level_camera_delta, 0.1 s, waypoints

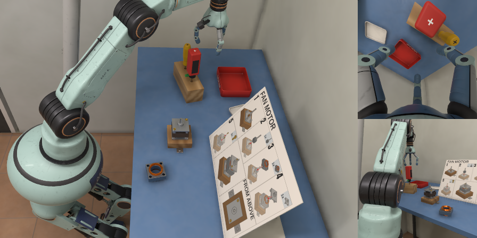R 178 759 1088, 0 100 0, -30 0 95, 93, tips 0 -59 146, 46 26 147, -45 26 147. Base. Camera 998, 5 74 67, 100 -7 0

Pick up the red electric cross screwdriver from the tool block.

R446482468500500500477t500511500i490494500m510494500 B499499500
